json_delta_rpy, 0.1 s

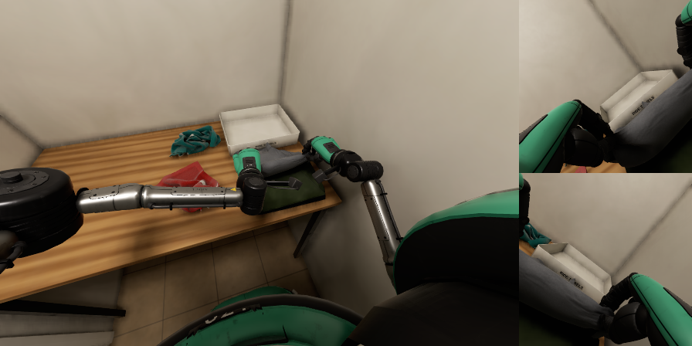R 467 -341 138, 51 3 -86, 86 3 51, 1, tips 12 43 122, 21 59 126, 3 60 127, -13 51 121, -27 52 109. L 475 -141 141, 51 -8 -86, -84 14 -52, 0, tips 20 -46 122, 21 -59 127, 4 -51 123, -13 -48 121, -27 -51 109. Base. Head -17 46. Camera 92 -47 562, 63 -19 -76, -30 -96 0

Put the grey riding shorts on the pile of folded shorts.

{"right": {"position": {"x": -4.9, "y": -0.1, "z": -5.0}, "rotation": {"roll": 0.1, "pitch": -0.1, "yaw": 0.0}, "grip": 0.00}, "left": {"position": {"x": -6.3, "y": 0.1, "z": -4.9}, "rotation": {"roll": 0.4, "pitch": -0.4, "yaw": 0.0}}}
